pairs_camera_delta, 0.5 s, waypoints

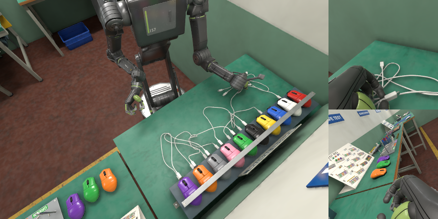R -138 21 854, 50 86 -10, -86 47 -20, 10, tips 17 29 107, 18 65 108, 6 43 74, -10 40 66, -22 39 59. L 506 -147 990, 54 44 71, -11 88 -46, 0, tips 19 -35 106, 19 -53 108, 6 -45 62, -10 -43 56, -22 -42 51. Base. Camera 855, -5 -48 -87

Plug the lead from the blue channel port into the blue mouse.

R: position x=+0 y=+0 z=+0 grip=+1 thumb thumb_x=+0 thumb_y=-1 thumb_z=-1 index index_x=+0 index_y=+0 index_z=+0 middle middle_x=+0 middle_y=+0 middle_z=+0 ring ring_x=+0 ring_y=+0 ring_z=+0 little little_x=+0 little_y=+0 little_z=+0 | L: position x=-14 y=+54 z=-90 rotation rx=+1.5 ry=+17.0 rz=+29.0 thumb thumb_x=+0 thumb_y=-5 thumb_z=-3 index index_x=+1 index_y=+6 index_z=-4 middle middle_x=+0 middle_y=+1 middle_z=+1 ring ring_x=+0 ring_y=+0 ring_z=+0 little little_x=+0 little_y=+0 little_z=+0 | base forward=+0 left=+0 turn_left=+0.0
